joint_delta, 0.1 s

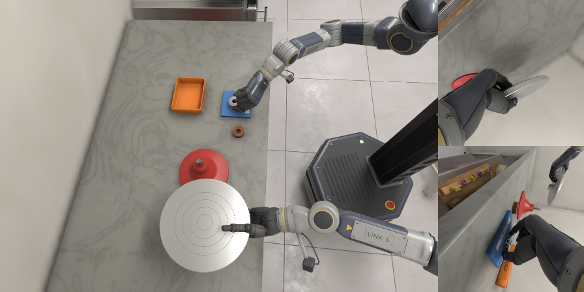R joints 58 54 -70 97 54 -48 -66, 621 -225 874, 78 -24 -58, 29 96 0, 25, tips 15 19 124, 15 74 125, 6 43 74, -10 40 66, -21 39 60. L joints 44 102 -103 80 40 -24 -110, 745 226 1029, 94 -17 29, -28 5 96, 9, tips 15 -36 123, 20 -59 125, 4 -60 125, -12 -59 121, -27 -57 109. Torso joints 454. Base. Camera 721 321 1757, 0 -40 -92, -98 19 -8

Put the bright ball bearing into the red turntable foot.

R501500500501500500500483t500509499i501491499m500500498r500500498l500500498 L502494507501488499505491t500489497i500513495m500505498r500505498l499501500 B500500500
